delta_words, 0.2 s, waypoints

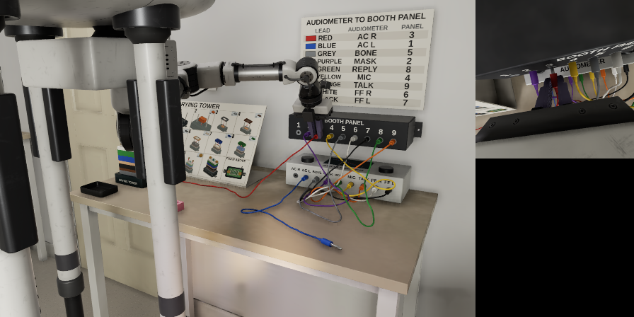R 250 245 1228, 23 90 38, 85 0 -52, 12. Base. Camera 438, 0 26 97, 100 1 0

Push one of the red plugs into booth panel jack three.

R right 5 down 1 away 8 tipaway 1 tipright 1 close 12 B500500500
